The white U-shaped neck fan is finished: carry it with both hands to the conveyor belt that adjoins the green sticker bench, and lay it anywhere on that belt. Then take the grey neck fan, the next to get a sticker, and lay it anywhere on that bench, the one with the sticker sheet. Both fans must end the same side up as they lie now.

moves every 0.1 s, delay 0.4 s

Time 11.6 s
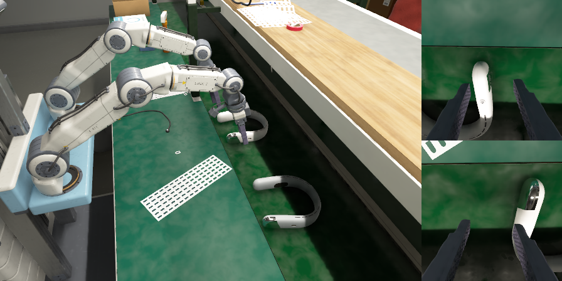C540 R532673455525596508483496599053e447603429 L505672510523597501466507594053e421595502

R528499435496500489500
R526499440497500490500
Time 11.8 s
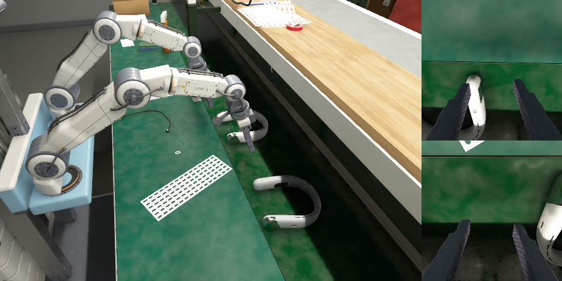C540 R537673445530595507483499598053e447600424 L496670512524597501466507594053e414587502

R520499453497500492500
R513499471
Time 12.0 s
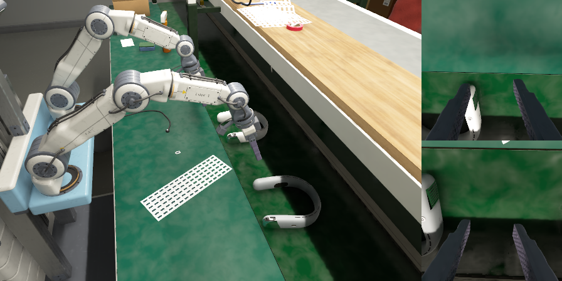C540 R541673434535593505482502598053e448600419 L490669513523597501466507594053e408582502

hold
hold
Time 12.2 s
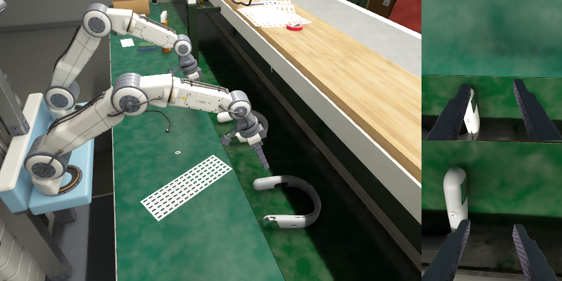C540 R546672424541591503482505598053e448599415 L489669513523597501466507594053e406581502

hold
hold
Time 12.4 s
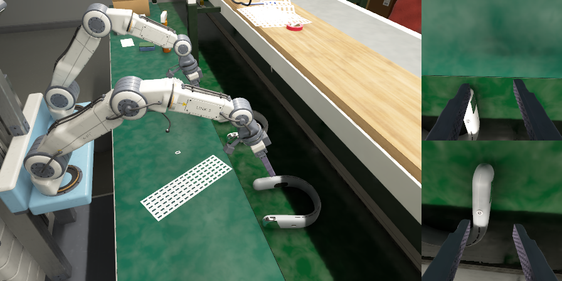C540 R548672417544590502482506598053e449600411 L489669513523597501466507594053e406581502

R503509500
R506519500
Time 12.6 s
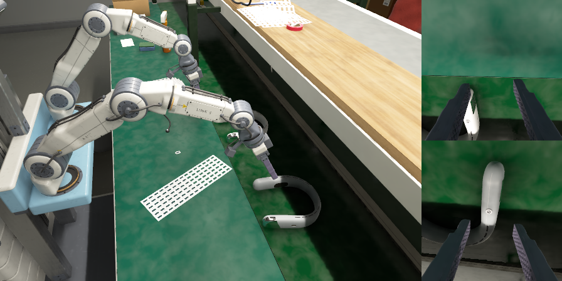C540 R550672414546589501482508598053e449600410 L489669513523597502466507594053e406581502

R509528499
R510531499
R510530498
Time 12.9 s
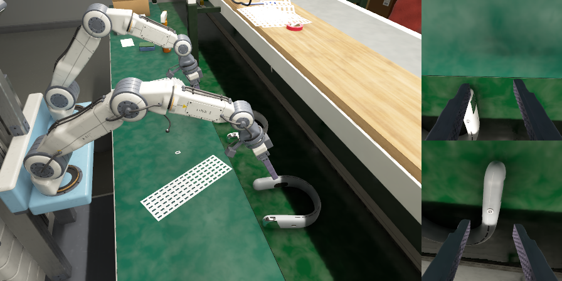C540 R550672414546589501482508598053e449600409 L489669513523597502466507594053e406581502

R509527499
R507520499
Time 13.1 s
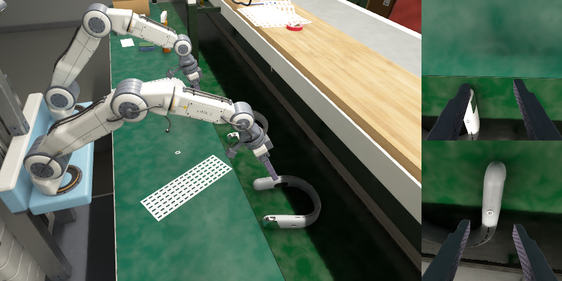C540 R550673414546589501482508598053e450601410 L489669513523597502466507594053e406581502

R505514500
R503508500
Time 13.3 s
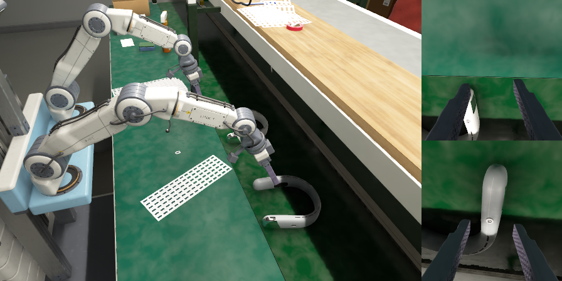C540 R552679414546589501482508598053e452605409 L489669513523597502466507594053e406581502

R502504500
R501501500500499500500
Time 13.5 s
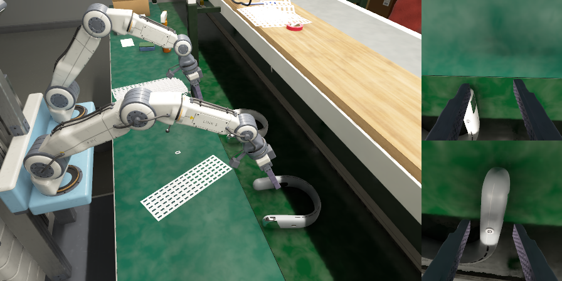C540 R553683413546589501482508598053e454608409 L489669513523597502466507594053e406581502

R500501500500499500460
R500500500500500500460
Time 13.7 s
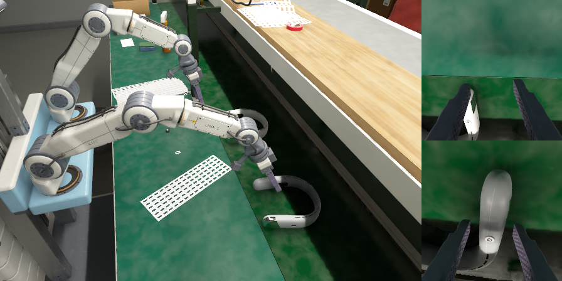C540 R555687413546589501482508598053e455610409 L489669513523597502466507594053e406581502

R500500500500500500467
hold
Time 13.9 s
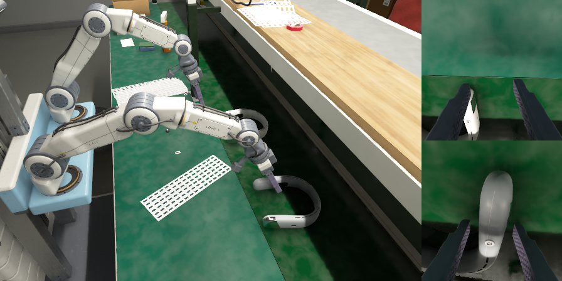C540 R555688413546589501482508598053e455611409 L489669513523597502466507594053e406581502

R500499500
R500492500
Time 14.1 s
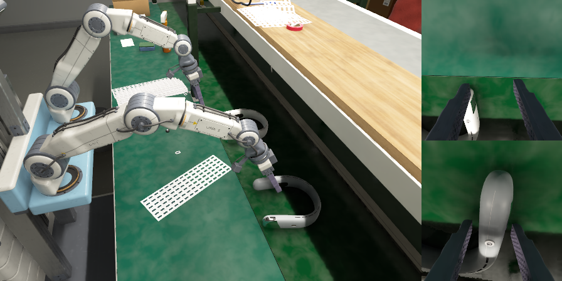C540 R555688413546589501482508598048e455611409 L489669513523597502466507594053e406581502

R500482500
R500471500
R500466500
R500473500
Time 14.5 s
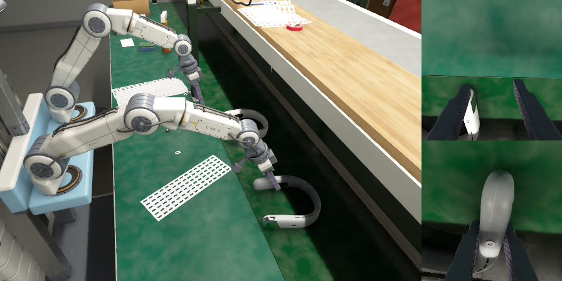C540 R555688413546589501482508598027e455611409 L489669513523597502466507594053e406581502

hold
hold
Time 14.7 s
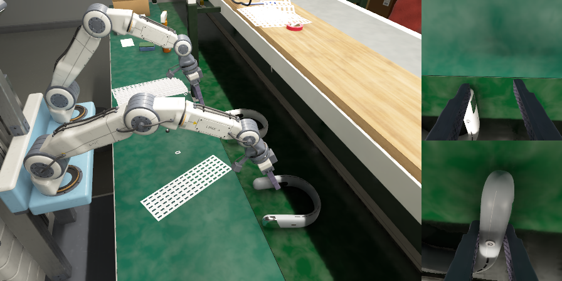C540 R555686413545589502482507598027e455611409 L489669513523597502466507594053e406581502

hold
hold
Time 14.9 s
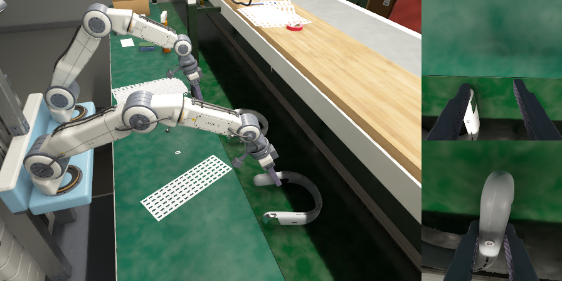C540 R555682413546589502482507598028e454609409 L489669513523597502466507594053e406581502

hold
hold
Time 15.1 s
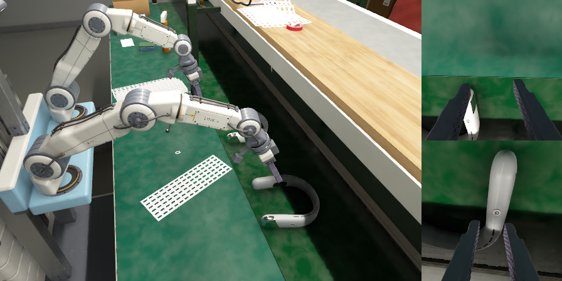C540 R555678413546589501482508598030e454608409 L489669513523597502466507594053e406581502

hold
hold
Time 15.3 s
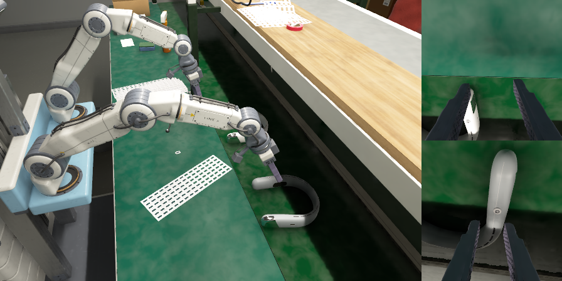C540 R555677413546589501482508598029e454608409 L489669513523597502466507594053e406581502

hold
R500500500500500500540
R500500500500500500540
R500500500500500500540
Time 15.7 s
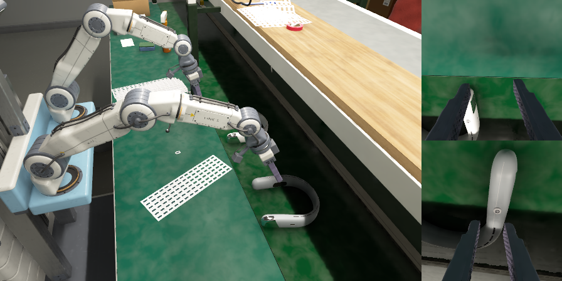C540 R555677413546589501482508598024e454608409 L489669513523597502466507594053e406581502

hold
R500501500
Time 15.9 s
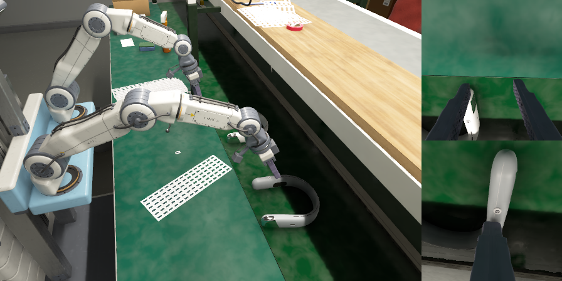C540 R555677413546589501482508598000e454608409 L489669513523597502466507594053e406581502

R496508501
R492516503
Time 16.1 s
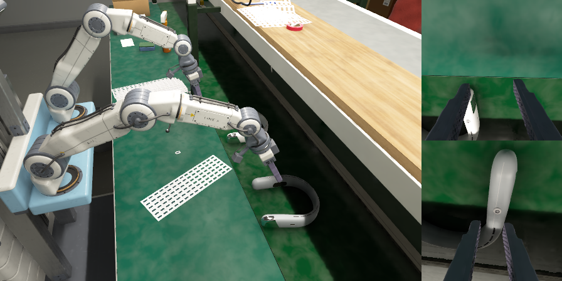C540 R555677413546589501482508598028e454608409 L489669513523597502466507594053e406581502

R493523503
R498525502
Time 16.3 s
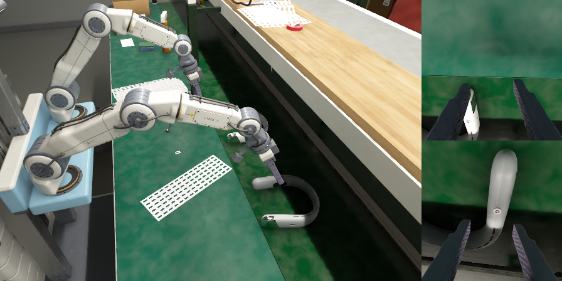C540 R555677413546589501482508598052e454608409 L489669513523597502466507594053e406581502

R502523501
R503517500
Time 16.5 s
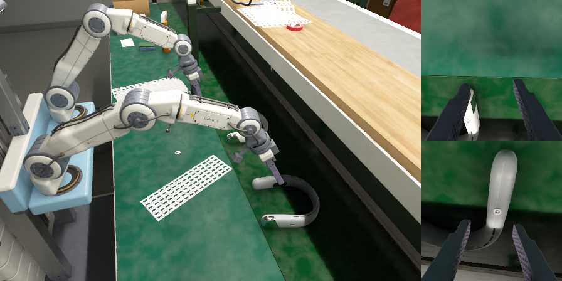C540 R555677413546589501482508598052e454608409 L489669513523597502466507594053e406581502

R503509500
hold
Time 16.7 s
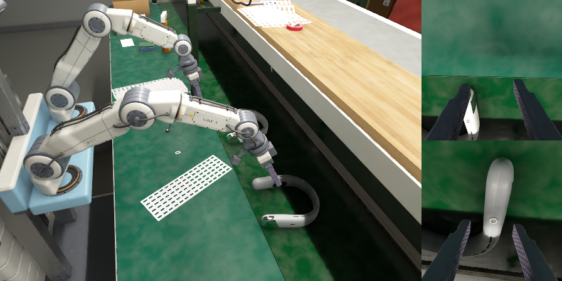C540 R554681414546589501482508598052e453607410 L489669513523597502466507594053e406581502

hold
R500501500500500500460
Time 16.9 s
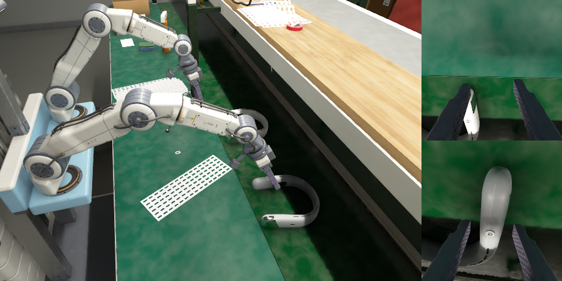C540 R554685414546589501482508598052e454608410 L489669513523597502466507594053e406581502

R500500500500500500460
R500500500500500500465
